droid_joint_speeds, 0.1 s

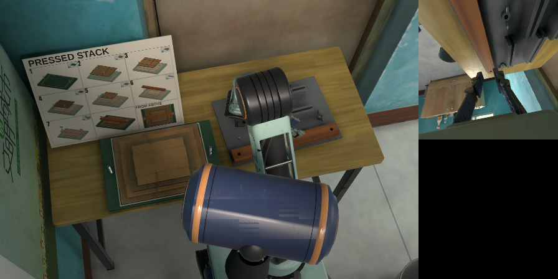R joints -13 25 -10 133 -63 43 -35, 386 -162 861, 4 -67 -74, 100 7 -1, 30. Torso joints 291. Camera -247 237 2163, 44 -10 -89, -21 -98 0

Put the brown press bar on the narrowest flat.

[-0.04, 0.29, -0.05, 0.01, -0.22, -0.18, 0.36, 0.62, 0.000]
